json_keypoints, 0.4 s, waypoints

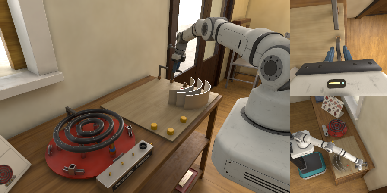R 643 -524 114, 15 -1 -99, -4 -100 0, 29. Base. Camera 96 593 535, 52 -72 -46, -81 -59 0
{"arm": {"points": [624.6, -523.7, 232.6, 643.7, -500.0, 114.0, 641.5, -548.7, 113.9]}, "base": [0.0, 0.0, 0.000]}

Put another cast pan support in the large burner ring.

{"arm": {"points": [624.6, -523.6, 232.6, 643.0, -514.3, 114.0, 642.1, -534.3, 114.0]}}
